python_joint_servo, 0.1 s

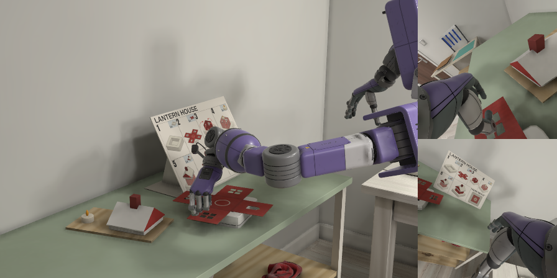R joints 155 28 -78 135 -86 100 -74, 355 -20 273, 0 0 -100, 100 0 0, 96, tips 15 -12 123, 21 106 124, 4 106 125, -13 107 122. L joints 99 69 -66 81 51 -112 123, 465 547 57, 0 0 -100, 47 -88 1, 17, tips 17 -25 107, 17 -70 108, 6 -44 74, -10 -40 66. Torso joints 335. Base. Camera -776 1447 725, 77 -58 -28, -60 -80 -1
right.servo_j([2.697, 0.492, -1.354, 2.350, -1.504, 1.750, -1.285])
right.gripper.move(0.096)
right.move_thumb(0.015, -0.012, 0.123)
right.move_index(0.021, 0.106, 0.124)
right.move_middle(0.004, 0.106, 0.125)
right.move_ring(-0.013, 0.107, 0.122)
left.servo_j([1.731, 1.203, -1.158, 1.420, 0.897, -1.957, 2.143])
left.gripper.move(0.017)
left.move_thumb(0.017, -0.025, 0.107)
left.move_index(0.017, -0.070, 0.108)
left.move_middle(0.006, -0.044, 0.074)
left.move_ring(-0.010, -0.040, 0.066)
torso.move(0.335)
base.move(0.000, 0.000, 0.000)

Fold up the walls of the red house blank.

left.servo_j([1.745, 1.204, -1.150, 1.424, 0.895, -1.978, 2.130])
left.move_thumb(0.017, -0.025, 0.106)
